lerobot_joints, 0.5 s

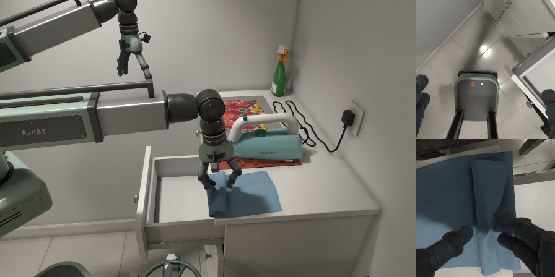R joints 40 91 123 -1 -84 -169, 489 -538 988, 8 -8 -99, -63 77 -12, 28, tips 0 -23 146, 12 22 147, -12 22 147. L joints -24 106 202 0 -106 114, 596 -72 1154, 0 0 -100, 0 -100 0, 126, tips 0 75 145, 12 -74 147, -12 -74 147. Torso joints 715. Camera -22 -924 1546, 64 54 -54, 64 -77 0
{"right_j1.pos": 39.6, "right_j2.pos": 90.6, "right_j3.pos": 123.2, "right_j4.pos": -0.7, "right_j5.pos": -83.8, "right_j6.pos": -168.7, "right_grip.pos": 22, "right_thumb_x.pos": 0.0, "right_thumb_y.pos": -23.3, "right_thumb_z.pos": 145.5, "right_index_x.pos": 11.5, "right_index_y.pos": 21.6, "right_index_z.pos": 146.6, "right_middle_x.pos": -11.5, "right_middle_y.pos": 21.6, "right_middle_z.pos": 146.7, "left_j1.pos": -23.8, "left_j2.pos": 106.2, "left_j3.pos": 201.7, "left_j4.pos": 0.0, "left_j5.pos": -106.2, "left_j6.pos": 113.8, "left_grip.pos": 100, "left_thumb_x.pos": 0.0, "left_thumb_y.pos": 75.2, "left_thumb_z.pos": 145.4, "left_index_x.pos": 11.5, "left_index_y.pos": -74.1, "left_index_z.pos": 146.5, "left_middle_x.pos": -11.5, "left_middle_y.pos": -74.1, "left_middle_z.pos": 146.5, "t1.pos": 715.0}

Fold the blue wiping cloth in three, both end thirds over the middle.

{"right_j1.pos": 39.4, "right_j2.pos": 88.3, "right_j3.pos": 87.9, "right_j4.pos": -2.2, "right_j5.pos": -68.6, "right_j6.pos": -168.1, "right_grip.pos": 22, "right_thumb_x.pos": 0.0, "right_thumb_y.pos": -23.9, "right_thumb_z.pos": 145.7, "right_index_x.pos": 11.5, "right_index_y.pos": 21.9, "right_index_z.pos": 146.8, "right_middle_x.pos": -11.5, "right_middle_y.pos": 21.6, "right_middle_z.pos": 146.7, "left_j1.pos": -23.8, "left_j2.pos": 106.2, "left_j3.pos": 201.7, "left_j4.pos": 0.0, "left_j5.pos": -106.2, "left_j6.pos": 113.8, "left_grip.pos": 100, "left_thumb_x.pos": 0.0, "left_thumb_y.pos": 75.2, "left_thumb_z.pos": 145.4, "left_index_x.pos": 11.5, "left_index_y.pos": -74.1, "left_index_z.pos": 146.5, "left_middle_x.pos": -11.5, "left_middle_y.pos": -74.1, "left_middle_z.pos": 146.5, "t1.pos": 715.0}
